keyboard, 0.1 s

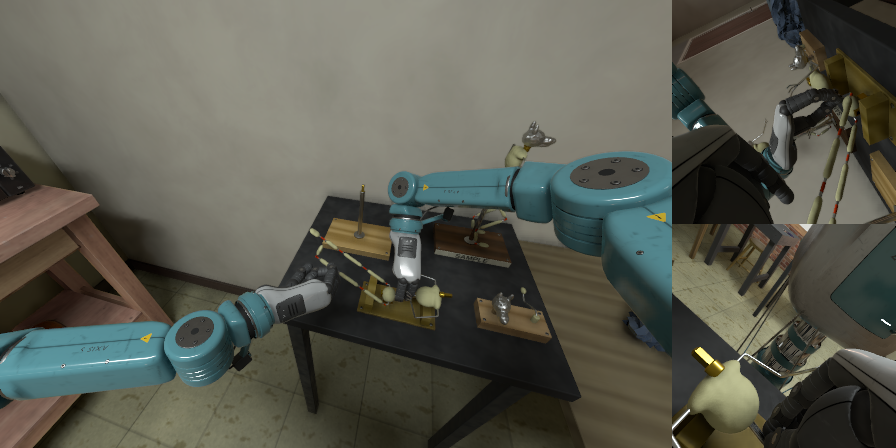R 149 467 326, 4 100 -4, -24 -3 -97, 0, tips 15 45 124, 21 54 126, 4 52 125. L -31 368 311, 16 28 95, -97 20 11, 16, tips 15 -25 125, 15 -68 125, 6 -43 74. Base. Head -6 40. Camera 1379, 0 64 77, 100 0 0

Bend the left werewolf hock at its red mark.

L> d2 f3 w6
